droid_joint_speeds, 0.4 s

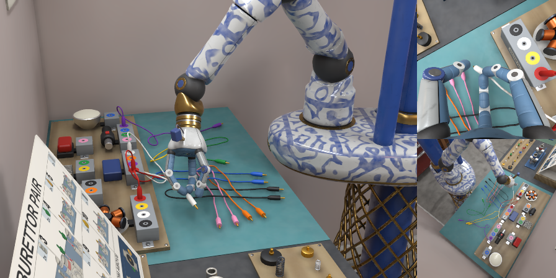R joints -50 40 -24 109 82 45 8, 441 378 891, 0 60 -80, 74 -54 -40, 22, tips 0 -41 146, 9 -5 140, -2 -5 135. Torso joints 538. Base. Camera 351 1390 1476, 4 -91 -41, -100 -4 1

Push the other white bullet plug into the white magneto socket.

[0.24, 0.42, 0.05, -0.30, -0.10, 0.54, 1.20, 0.79, 0.000, 0.000, 0.000, 0.000, 0.000, 0.000, 0.000, 0.000, 0.000, -0.001, 0.000, 0.000, 0.000]
